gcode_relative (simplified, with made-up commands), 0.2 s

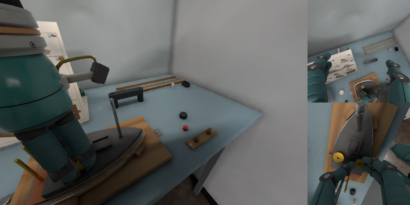R 305 98 68, -1 0 -100, -73 -68 0, 16, tips 0 -17 145, 12 17 146, -12 16 147. L 539 182 402, 50 -6 -86, -1 -100 6, 126, tips 0 75 145, 12 -74 147, -12 -74 147. Base. Head -8 32. Camera 196 -12 225, 84 -12 -53, -14 -99 0

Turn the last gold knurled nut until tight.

T1 G91 G1 X0.8 Y-0.3 Z-0.1 A0.0 B0.0 C-2.5 S0.5
